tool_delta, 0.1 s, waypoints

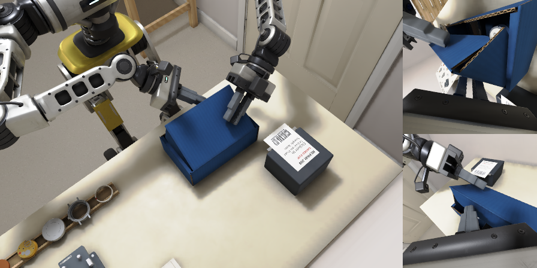R -46 691 507, 83 55 -8, -10 0 -100, 0. L 30 699 459, -51 50 -70, 73 68 -5, 13. Camera 1682, -5 86 51, 100 6 0

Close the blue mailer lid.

R495502507496502502500 L509503504499499505501
